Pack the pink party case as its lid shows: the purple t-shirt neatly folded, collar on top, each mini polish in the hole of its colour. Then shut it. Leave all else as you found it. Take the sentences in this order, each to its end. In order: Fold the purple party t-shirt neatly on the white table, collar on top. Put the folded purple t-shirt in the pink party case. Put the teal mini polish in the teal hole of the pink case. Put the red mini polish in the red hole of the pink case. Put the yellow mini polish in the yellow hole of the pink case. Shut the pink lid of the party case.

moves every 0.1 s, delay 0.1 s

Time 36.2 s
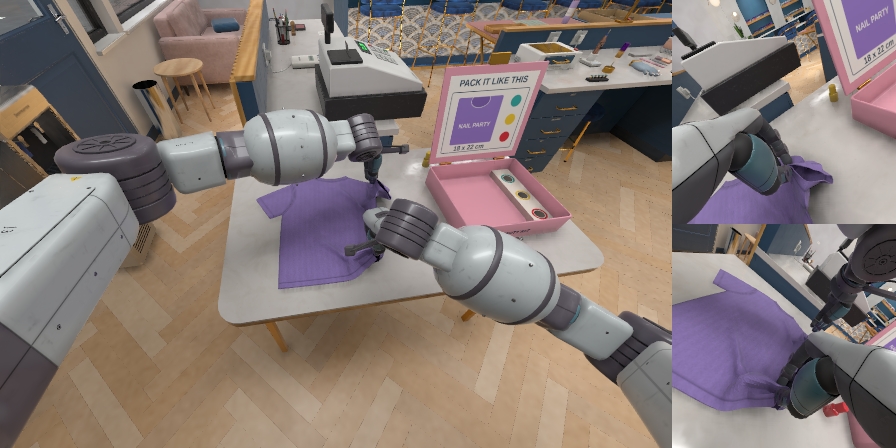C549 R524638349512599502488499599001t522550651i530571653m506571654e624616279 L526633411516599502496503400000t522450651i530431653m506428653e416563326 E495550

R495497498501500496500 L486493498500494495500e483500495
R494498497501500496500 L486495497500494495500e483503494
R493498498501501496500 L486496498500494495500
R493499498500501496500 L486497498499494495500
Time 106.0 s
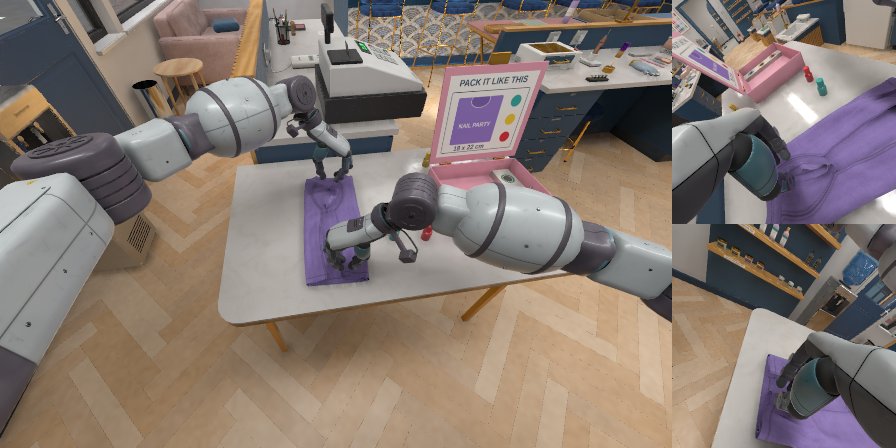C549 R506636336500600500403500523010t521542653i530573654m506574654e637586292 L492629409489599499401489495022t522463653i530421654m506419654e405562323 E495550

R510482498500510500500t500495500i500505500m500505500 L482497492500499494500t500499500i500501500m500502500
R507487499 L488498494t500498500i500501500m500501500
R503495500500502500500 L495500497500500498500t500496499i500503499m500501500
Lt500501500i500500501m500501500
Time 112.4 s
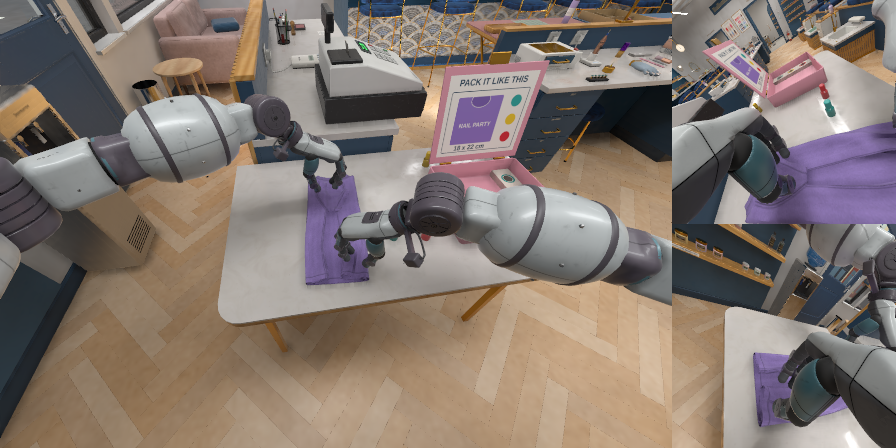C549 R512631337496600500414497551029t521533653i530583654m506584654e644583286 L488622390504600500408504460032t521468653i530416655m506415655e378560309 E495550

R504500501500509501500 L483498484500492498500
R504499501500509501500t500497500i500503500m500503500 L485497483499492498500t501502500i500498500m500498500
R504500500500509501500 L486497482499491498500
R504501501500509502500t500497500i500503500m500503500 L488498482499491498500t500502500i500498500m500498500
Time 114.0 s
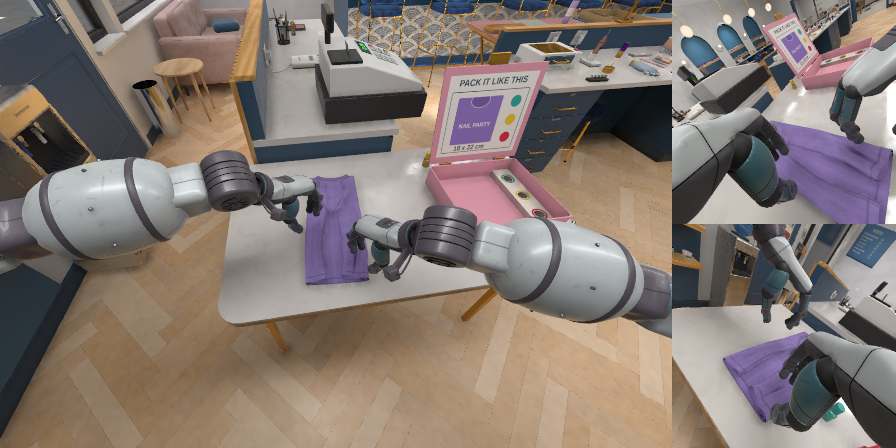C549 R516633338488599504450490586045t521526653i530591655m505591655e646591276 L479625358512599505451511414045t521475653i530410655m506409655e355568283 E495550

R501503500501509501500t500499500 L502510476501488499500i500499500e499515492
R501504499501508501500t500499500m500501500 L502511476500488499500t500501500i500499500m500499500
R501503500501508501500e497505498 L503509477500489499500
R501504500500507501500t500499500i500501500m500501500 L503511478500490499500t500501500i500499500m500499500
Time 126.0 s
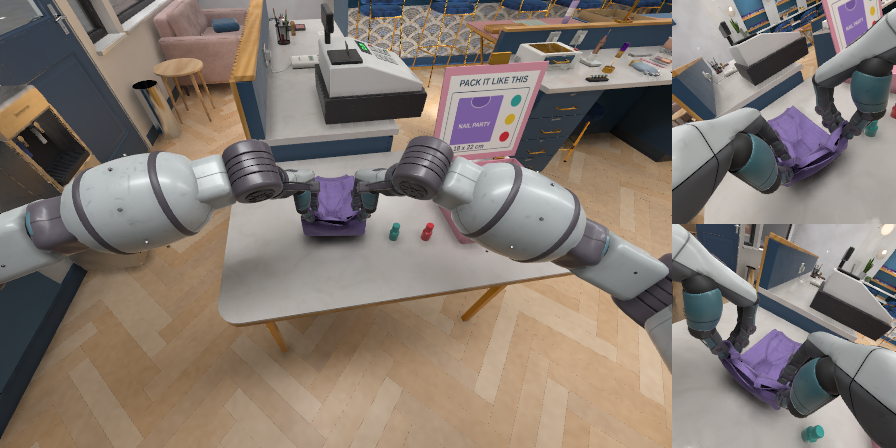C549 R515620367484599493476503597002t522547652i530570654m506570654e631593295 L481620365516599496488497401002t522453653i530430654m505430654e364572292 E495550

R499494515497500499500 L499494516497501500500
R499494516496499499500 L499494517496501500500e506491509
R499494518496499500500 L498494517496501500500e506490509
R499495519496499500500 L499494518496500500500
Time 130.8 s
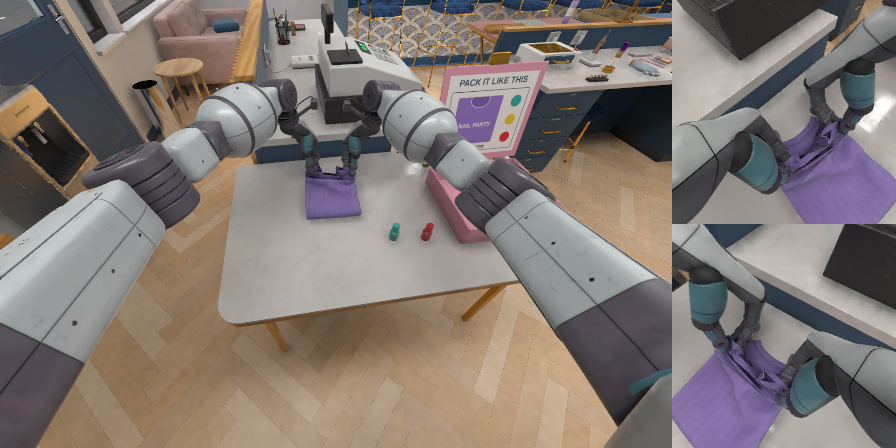C549 R511639429490583445470550581001t522548652i530569654m506570654e570579334 L478639427516583446479450416002t522453653i530431654m505430654e427567328 E495550

R500506503498500499500 L500506503498500501500
R500506503498499499500 L500506503497500500500
R500506503498499500500 L500506503498501500500
R500505502498500500500 L500505502498501500500
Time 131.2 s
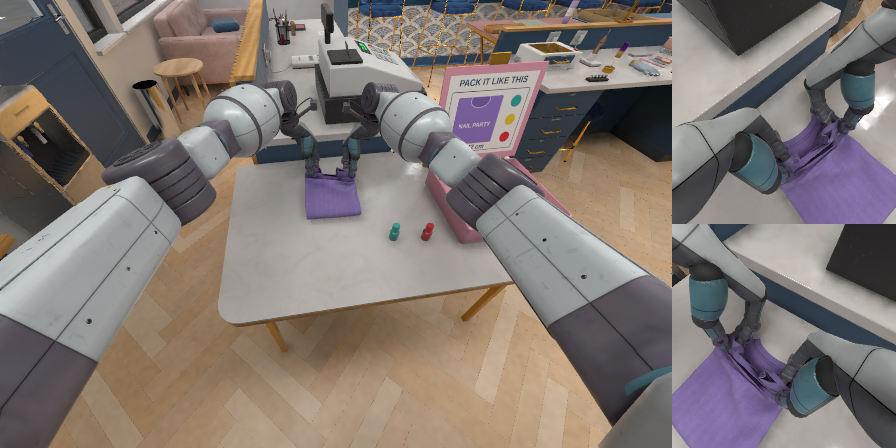C549 R511641430491581442469553579001t522548652i530569654m506569654e565577335 L478641428517581443479447418002t522453653i530431654m505430654e435566329 E495550

R499504502 L500504502t500496499
R500502501
L500501500500500501500
hold
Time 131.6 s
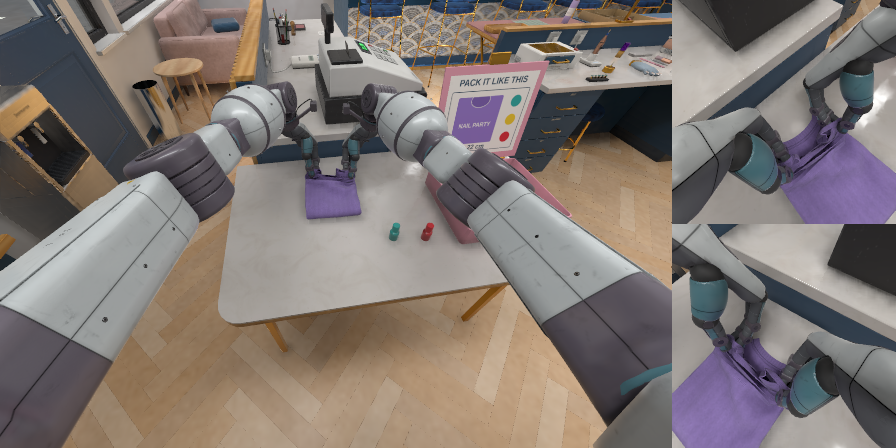C549 R511642430490580441470554578001t522548652i530569654m506569654e563577336 L478643428516580442478446419002t522453653i530431654m505430654e439565330 E495550

hold
hold
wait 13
Lt500497499
R500499500501500500500t499500500i500500499m500501500 L500499500501500500500t499499500i500500499m501500500
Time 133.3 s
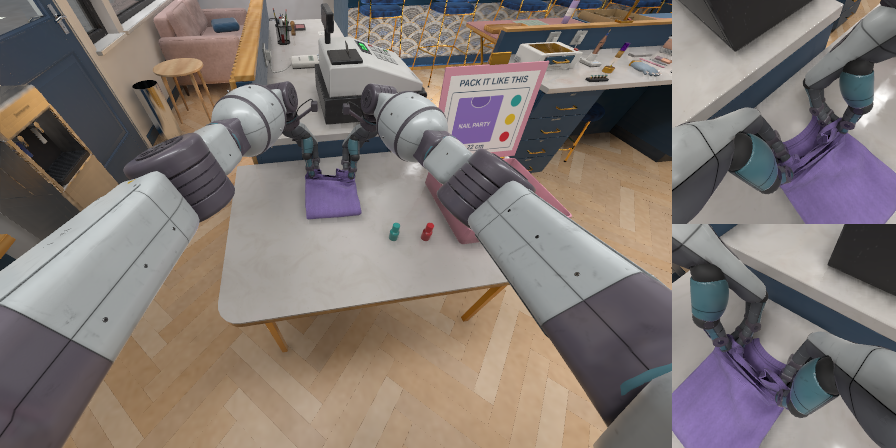C549 R511642430490580441470554579001t522548652i530569654m506569654e563577336 L478643428516580442478446419002t522453653i530431654m505430654e439565330 E495550

R500498500502500500500t500497501i500502500m500503500 L500498500502500500500t499502500i500498500m500498500
R501498500502500500500t500496501i500503500 L499498500502500500500t499503500i500497500
R500498501502500500500t500492501i500506501m500505500 L500498500502499499500t499506501i500494501m500495500
R500498501502500501500t500496500i500503500m500502500 L500498501502499499500t500503500i500497500m500498500
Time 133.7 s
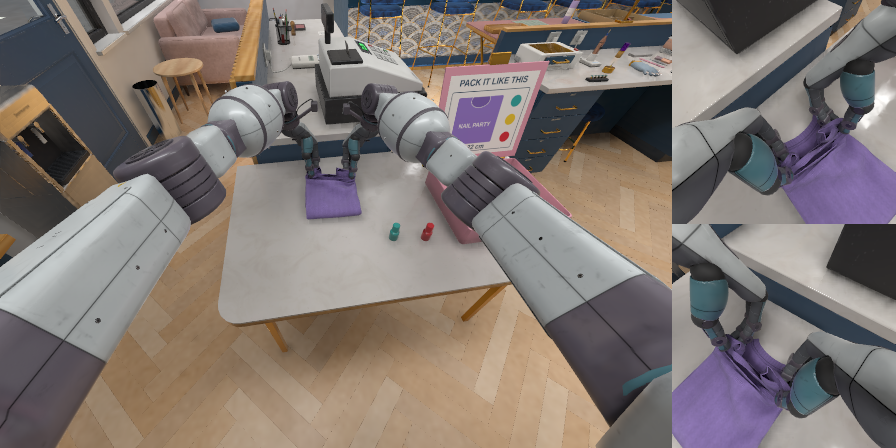C549 R511642431491582443470552580008t522544653i530572654m506573654e565578335 L478642429516582445479448417008t521456653i530427654m506428654e434566329 E495550

R500499501502501501500t500495500i500504500m500504500 L500499501502500500500t500505500i500496500m500495500
R500499501502501500500t500499500i500501500m500501500 L501499502502500500500t500501500i500499500m500499500
R500499501502500500500t500496500i500504500m500504500 L500499501502500500500t500504500i500496500m500496500
R500499501503500500500t500496500i500504500m500504500e509499500 L500499501503499500500t500504500i500496500m500496500
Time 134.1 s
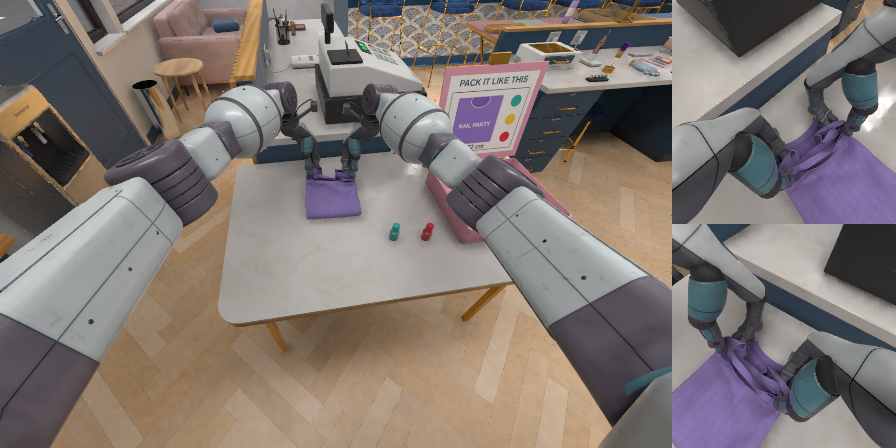C549 R511641431490583446470549582015t522540653i530576654m506576654e568579334 L478641429516583447479450416015t521460653i530424655m506424654e431567328 E495550

R500500502504501500500e511501498 L499500502504499500500e484500498
R500499504505501500500t500499500i500501500 L500500503505499500500t500501500i500499500m500499500
R499499504506501501500t500499500i500501500m500501500 L500499505506499500500t500501500i500499500m500499500
R500499505506501501500t500499500 L500499505506499500500t500501500
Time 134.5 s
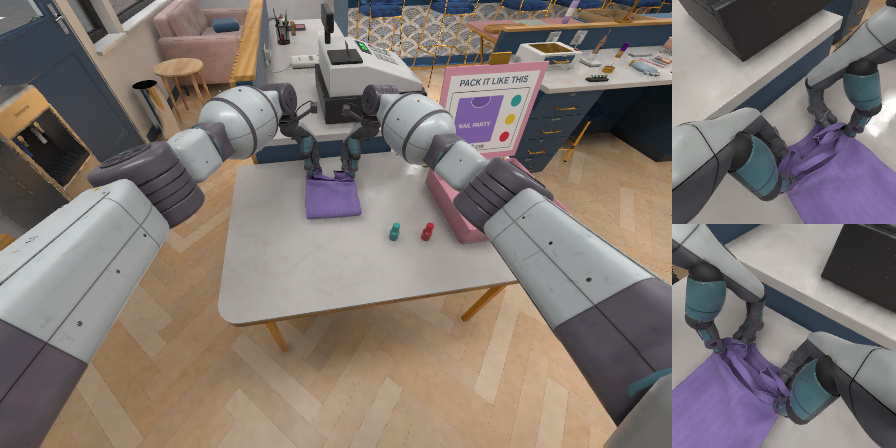C549 R511641433489587452471544585022t521537653i530579654m506579654e572580333 L478641431516587453480456412022t521463653i530421654m506421654e425567327 E495550

R500500506506501501500 L500499506506499500500
R499500507506501500500t500499500i500501500m500501500 L499500507506499500500i500499500
R499501507506501500500 L500501507506499500500
R499500507506501501500 L499500507506499500500
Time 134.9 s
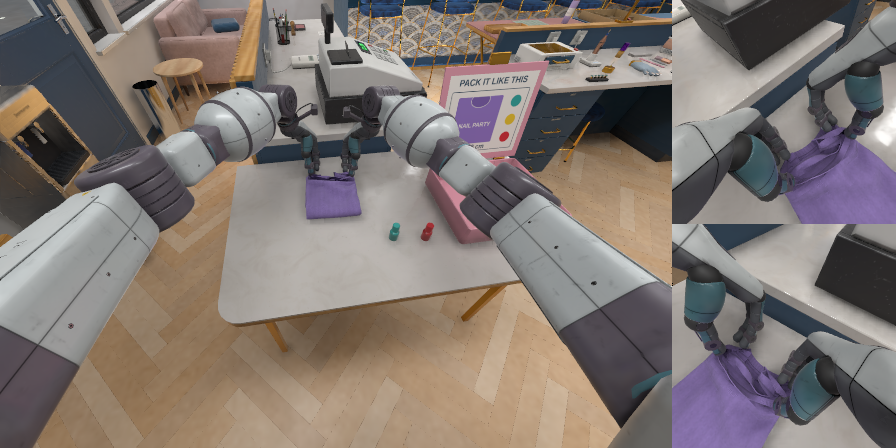C549 R510641436488591459472536589024t521536653i530580654m506580654e575581332 L477641434517590461482464409023t521464653i530420654m506420654e421568326 E495550

R500500506506501501500 L500500506506499500500
R501499505506501500500t500499500i500501500 L499500504506499500500t500501500m500499500
R500500503506501500500 L500500503506499500500
R500499502506501500500t500498500m500501500 L499499502506499501500t500502500i500499500
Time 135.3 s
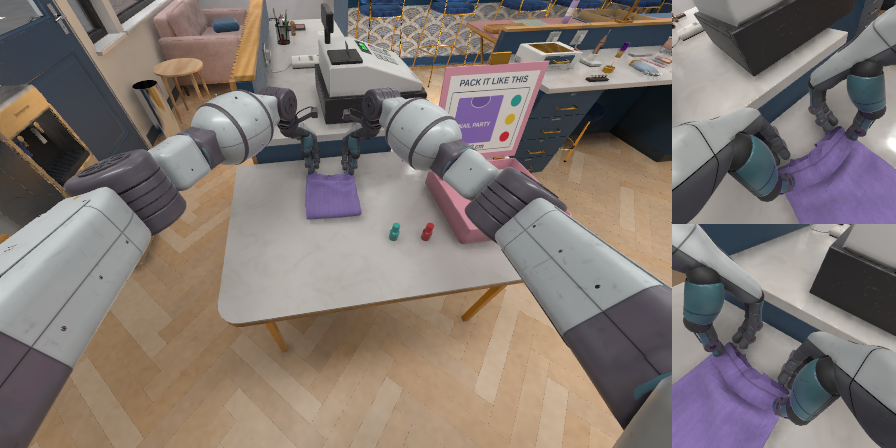C549 R510641438487594467473529592025t521535653i530581654m506581654e578583331 L477641436517593469483471406024t521464653i530420654m506419654e417570325 E495550

R501496501505501501500t500499500 L499496502505499501500m500499500
R502492501505501501500t500499500i500501500m500502500 L499493501505500500500i500498500m500499500
R502489501505501501500 L500488501505500500500i500499500
R501487500505500500500t500499500i500502500 L498487500505499500500t500501500i500499500m500498500
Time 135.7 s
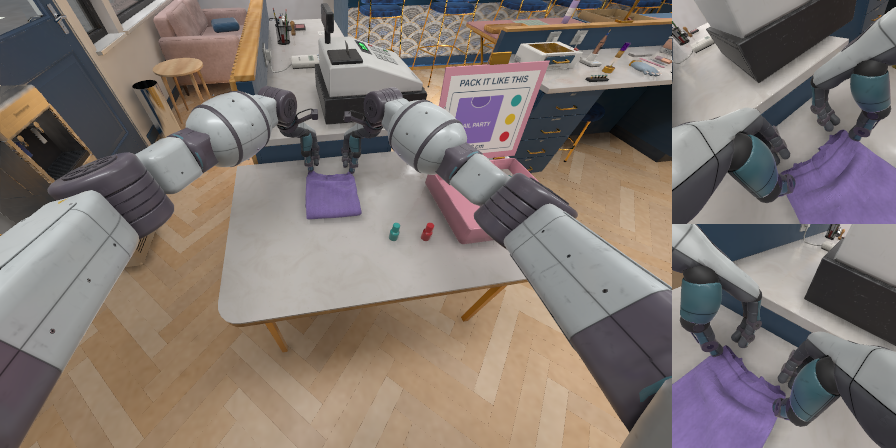C549 R511639439486596474474521594027t521534653i530582654m506582654e582585329 L477639437516596476484478404027t521466653i530418654m506418654e412570323 E495550

R501486500505500500500 L499485500505499500500m500499500
R501485500505501500500t500498500m500501500 L498486499505499500500t500502500i500498500m500498500
R501487499504501501500 L499487499504499500500
R502487499504501501500t500498500i500502500m500502500 L499487498504499500500t501502500i500498500m500498500
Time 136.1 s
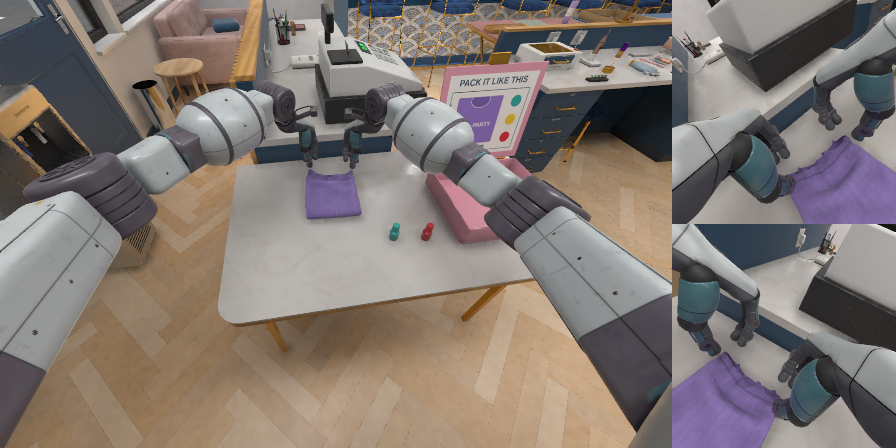C549 R511633439486597481475515596030t521533653i530583654m506583654e587585328 L476633437516597483486485402030t521467653i530416654m506416655e406568322 E495550

R502488497503500500500 L498487497504500500500
R502488495503500500500t500498500m500502500 L498488494503500500500t500502500i500498500m500498500e485494495
R502487493503501500500i500501500 L498488492503500500500e484494495
R503488491503501500500t501498500i500502500m500502500e517499494 L498488490503499500500t500502500m500498500e483495494
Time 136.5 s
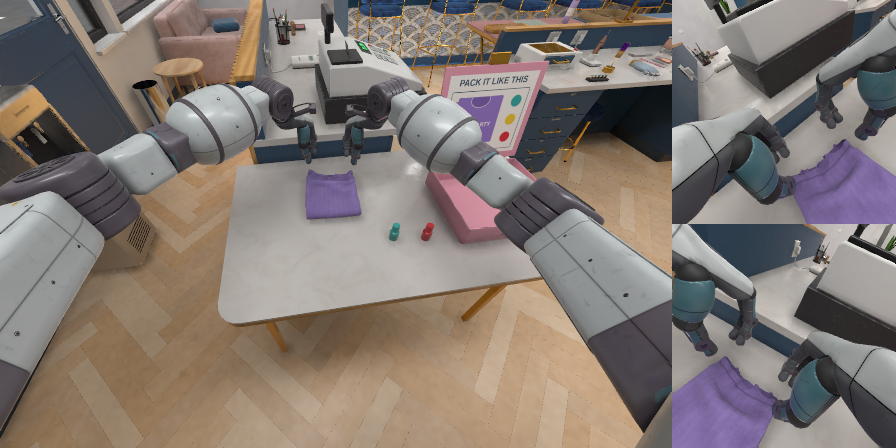C549 R512628437486598486475510596033t521531653i530585654m506585654e592585326 L475628435516598488486490401034t521469653i530414654m506414655e400566320 E495550

R503488488503500501500e519499493 L498489487503499500500i500499500
R504487486503500501500t500498500m500502500 L497488485503500500500t500502500i500498500m500498500
R504488483503500500500t500498500i500501500 L498488483503500500500
R505488481503501500500t500498500i500502500m500502500 L498488481502500500500t500502500i500498500
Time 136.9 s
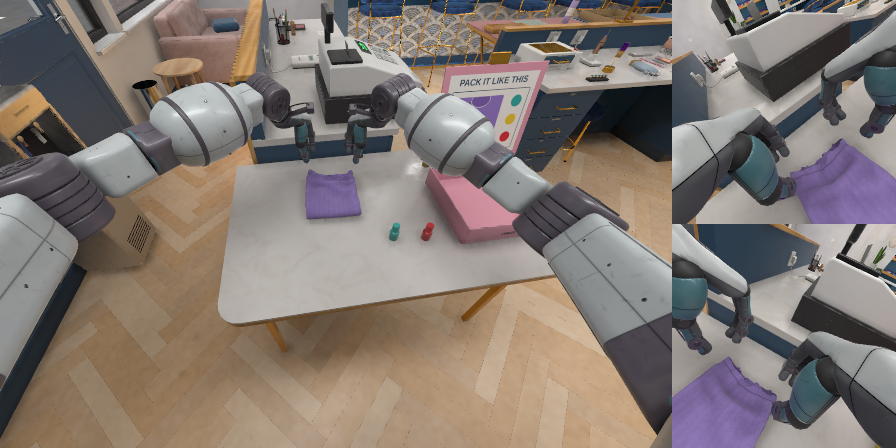C549 R514623432485598491476505597037t521529653i530587654m506587654e599585323 L474623430516599493487495401038t521471653i530413654m505412655e392565316 E495550

R505488480503501500500t500498500 L498488480502500499500t500502500m500499500
R506488479503500501500t500498500i500502500m500502500 L497488478503500500500t500502500i500498500m500498500
R505487477503500500500t500498500 L497488476503499500500t500502500
R506487475502500500500t500498500i500502500m500502500 L497488475503499500500e479495487
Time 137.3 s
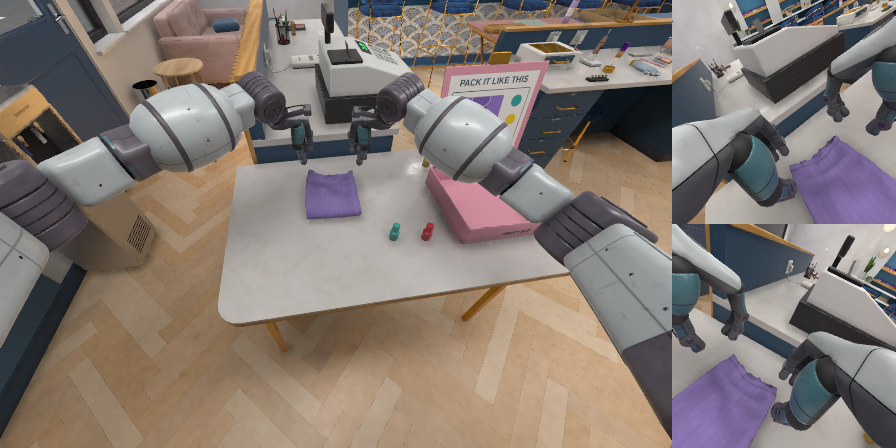C549 R516618424485599496477500597041t521527653i530589654m506589654e608586317 L473618421516599498488500401041t521473653i530411655m505411655e384565311 E495550

R506488474502500500500t500498500 L498488474502500500500t500502500i500499500m500499500
R506488475502501501500 L497489475502500500500
R503493483 L498493483
R501498494500500500500
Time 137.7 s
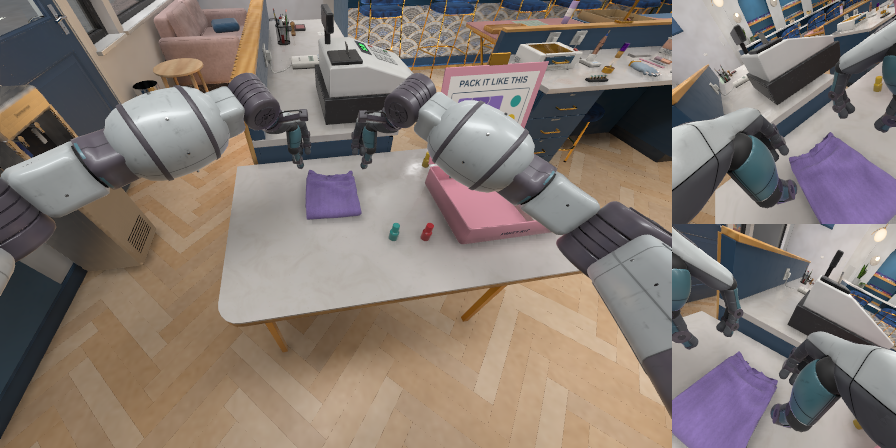C549 R518614414484599500478497597044t521526653i530591654m506590654e615587313 L472614412516599501489503401044t521474653i530410655m505410655e376564307 E495550

hold
hold
L500501500500500500500
hold
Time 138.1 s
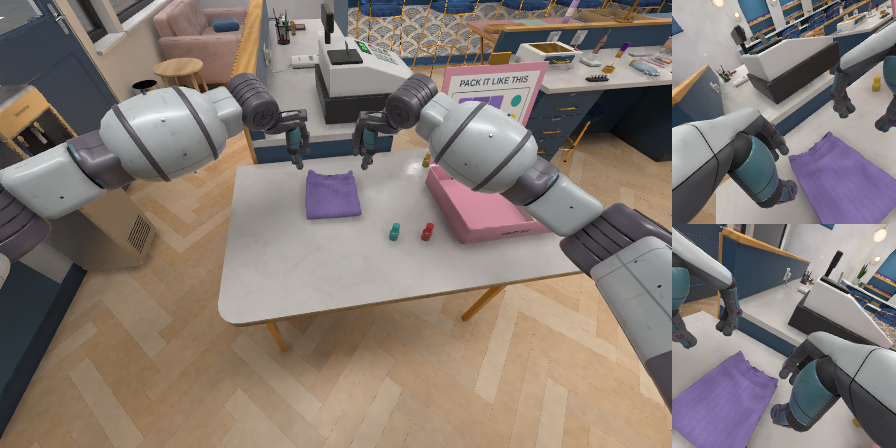C549 R518614414484599499477497597044t521525653i530591654m506591654e615586312 L472614412516599501488503401044t521474653i530410655m505410655e376564306 E495550

hold
hold
R497501497501501499500m500501500 L495499500500501500500
R494501493t500499500i500501500 L489498498500503501500
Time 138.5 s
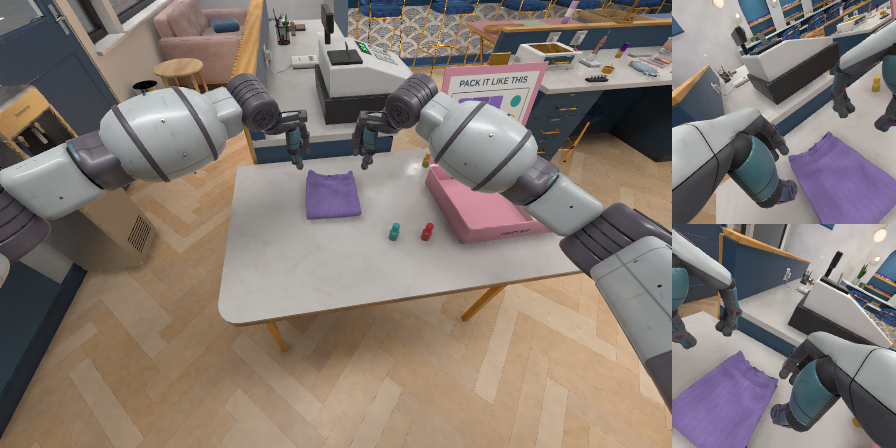C549 R518614414485599499478497597045t521525653i530591654m506591654e615586313 L472614411516599501488503401044t521474653i530410655m505410655e376564306 E495550

R492502490501502498500m500501500 L485497496500504501500
R491502490501502498500t500498500i500502500m500502500 L484497494501504500500
R490504489501502498500 L483497494501504500500
R490505489501503497500t500498500e498502501 L482498494500505501500e485494489
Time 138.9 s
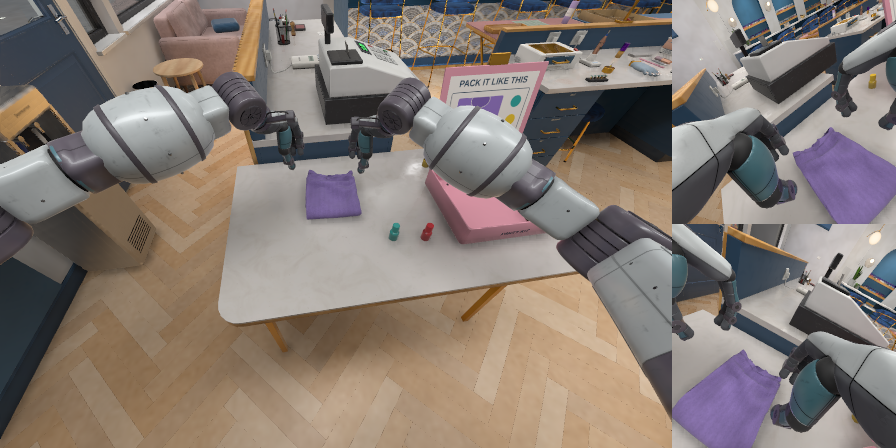C549 R514615410487599501481496598048t521524653i530592654m506593654e614588313 L465612410515599501482504402044t521474653i530410655m505410655e371563302 E495550

R489505488502503497500i500501500m500501500 L481497494500506501500e486494490
R489506488502503497500t501498500i499502500m500501500 L481498493501506501500e485494488
R489507487502503497500m500502500 L480498492501506501500
R489508488501503497500t500498500i500502500 L481498492500506501500
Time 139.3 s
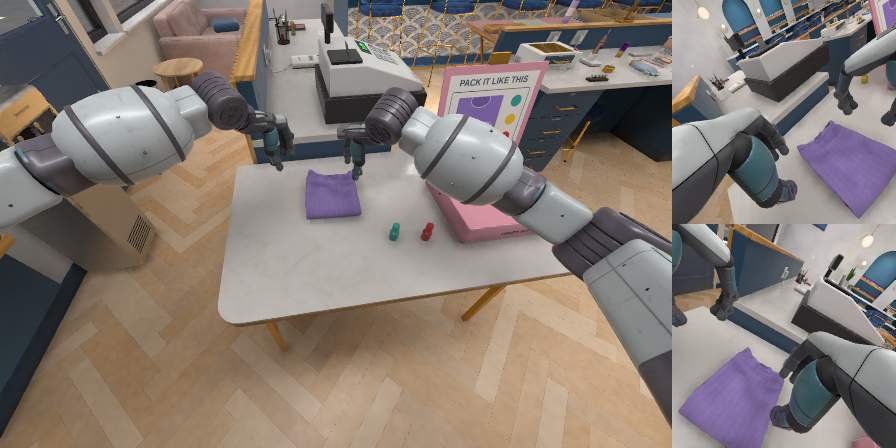C549 R510617405491600505485494599051t521522653i530594654m506594654e613589313 L458611407513599501474505404044t521474653i530410655m505410655e365561297 E495550

R488509488501503497500t500498500m500502500 L481499492500506501500
R488510489502504496500t500498500i500502500 L482500491500506501500
R489510489502504496500t500498500i500502500m500502500 L482500491501507501500
R489511489502504496500 L484500491501507501500
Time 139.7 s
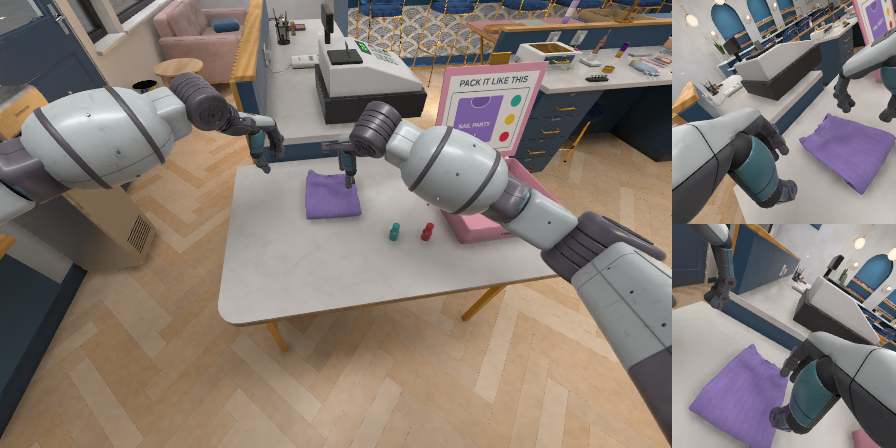C549 R506621401496600507490492599055t521520653i530596654m505596654e609593313 L450611403511599501465505406044t521474653i530410655m505410655e359560292 E495550

R489511490t500498500 L485500491501507501500
R489513491502501498500i500501500 L487501491500508502500
R491515492502501499500 L487503490500508502500
R490517491i500501500m500501500e496508498 L488504489500508502500
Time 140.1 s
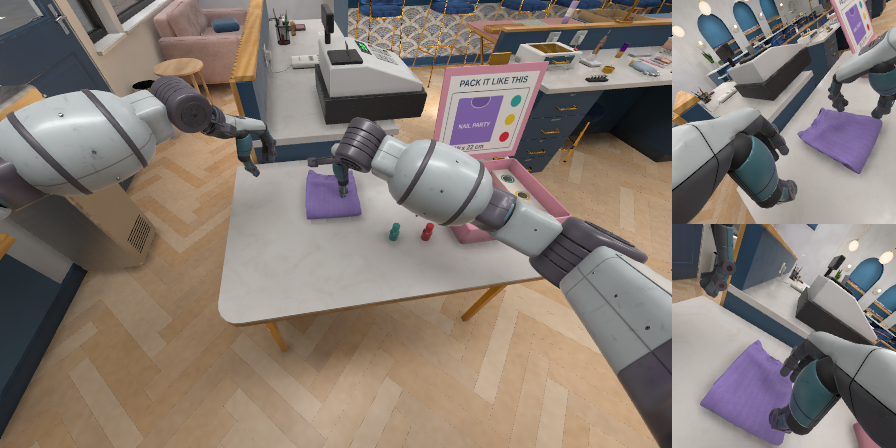C549 R502626397499599510492490599058t521519653i530597654m505597654e606596313 L445612399509600501455505411044t521474653i530410655m505410655e356560287 E495550

R490518492501500500500 L489506488500508501500
R491517493502500500500 L490507488500509501500e492497491
R492518494502500500500 L492507489500509502500
R494518495t500499500i500501500 L493506490501508502500
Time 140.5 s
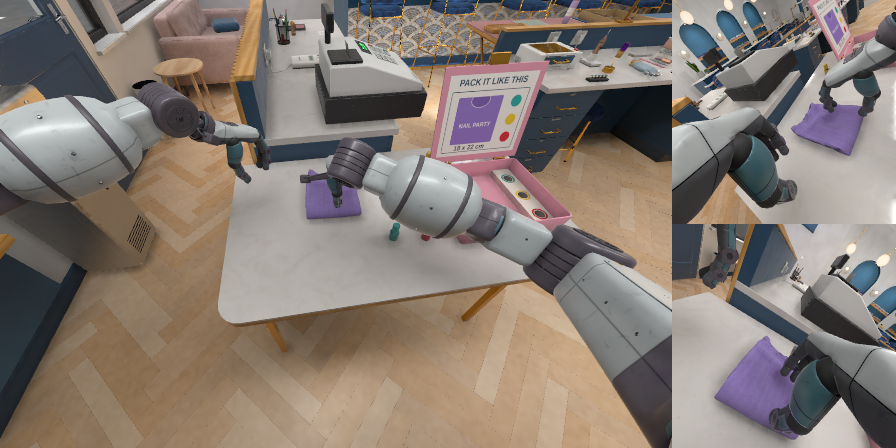C549 R498633394499599512492488599058t521519653i530597654m505598654e604600311 L440614394507600501445504417044t521474653i530410655m505410655e352559283 E495550

R497518497501500500500 L495507491500507502500
R499516498501500500500 L495507493500507501500
R499514499 L496505495500506502500
R499513500 L496504495500504502500
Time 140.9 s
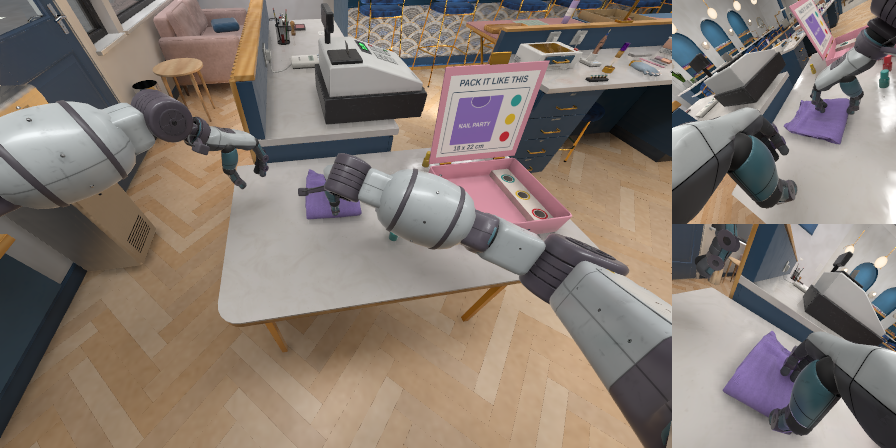C549 R497640393499599513492487599059t521518653i530598654m505598654e603603309 L438616391505600501437503423044t521474653i530410655m505410655e351559281 E495550

R500511500 L497503495499503502500
R500511500501500501500e502501497 L497503496499503502500
R500510500 L498503497500503502500
R500509500 L499502497500503502500
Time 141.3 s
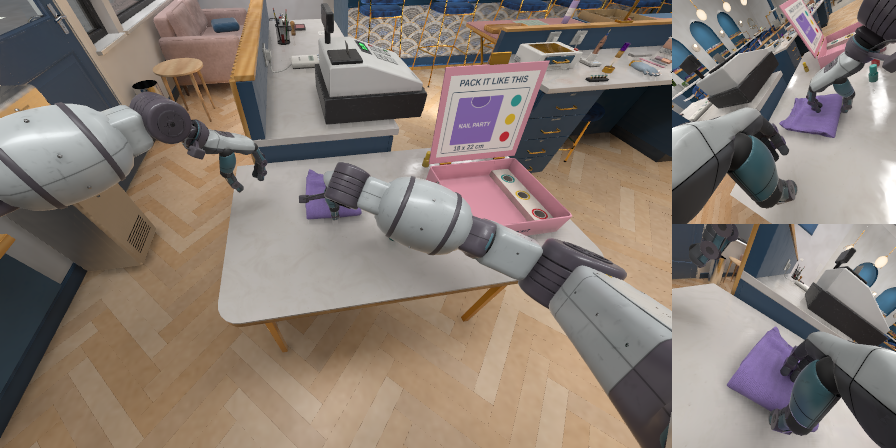C549 R497644393499599514492486599059t521518653i530598654m505598654e604604308 L437618390502600500433501426044t521474653i530410655m505410655e350559281 E495550

R500509499 L499503497
R500507500 L499502499500502501500
hold
R500501500
